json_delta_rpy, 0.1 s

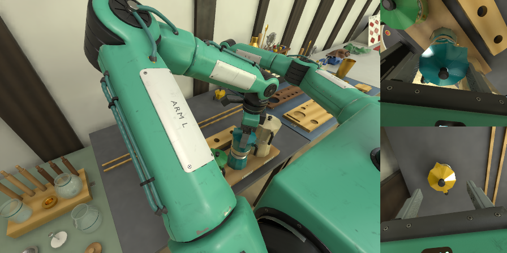R 786 -362 118, 0 1 -100, -100 -4 -1, 83. L 363 -87 177, 0 1 -100, 62 -78 -1, 82. Base. Camera 109 314 619, 62 -40 -68, -55 -84 0

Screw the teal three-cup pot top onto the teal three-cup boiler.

{"right": {"position": {"x": 0.6, "y": -0.1, "z": -4.3}, "rotation": {"roll": 0.0, "pitch": 0.0, "yaw": 0.2}}, "left": {"grip": 0.66}}
